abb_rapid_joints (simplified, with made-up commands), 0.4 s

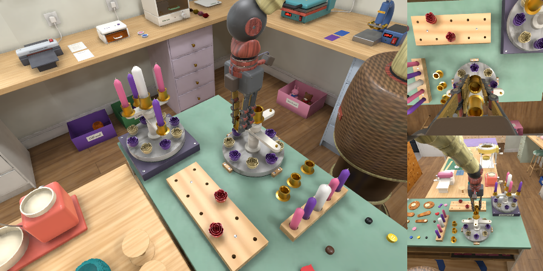R joints -30 18 32 87 0 43 -22, 540 295 184, 1 0 -100, 78 -62 0, 27. Torso joints 279. Camera 468 812 639, 25 -67 -70, -96 -28 -7
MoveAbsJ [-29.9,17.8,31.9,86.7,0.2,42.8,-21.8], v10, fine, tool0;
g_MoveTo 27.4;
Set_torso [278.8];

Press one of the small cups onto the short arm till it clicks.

MoveAbsJ [-29.9,18.6,32.3,86.4,0.2,42.0,-21.9], v20, fine, tool0;
g_MoveTo 17.6;
